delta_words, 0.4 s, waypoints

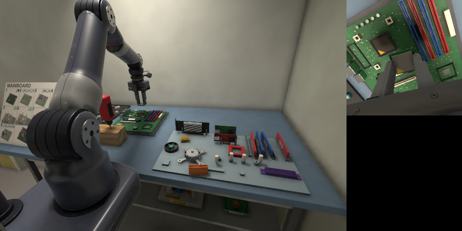R -202 313 880, 1 100 -1, 92 -1 -40, 31. Base. Camera 424, -3 42 91, 100 7 0

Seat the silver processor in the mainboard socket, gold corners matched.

R left 35 down 51 away 33 ccw 9 close 31 B500500500
